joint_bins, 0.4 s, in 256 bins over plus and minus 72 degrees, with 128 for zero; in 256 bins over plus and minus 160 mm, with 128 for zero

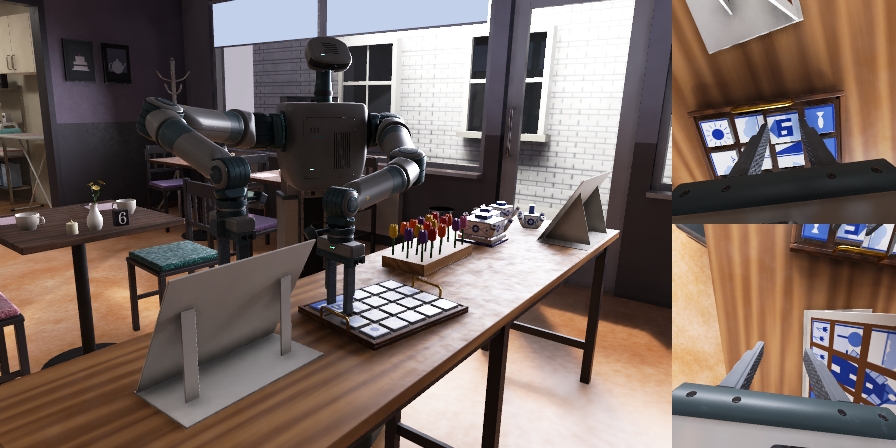R joints 103 50 -120 83 -79 71 -81, 664 -421 866, 0 0 -100, 94 35 0, 68. L joints 79 -13 -94 47 83 -82 -9, 670 -164 787, 0 0 -100, -93 -35 0, 51. Torso joints 666. Base. Camera 1804 -590 1276, -91 33 -23, 34 94 1

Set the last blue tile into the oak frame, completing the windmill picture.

128 128 128 129 128 128 129 136 128 128 128 128 128 128 128 84 128 128 128 128
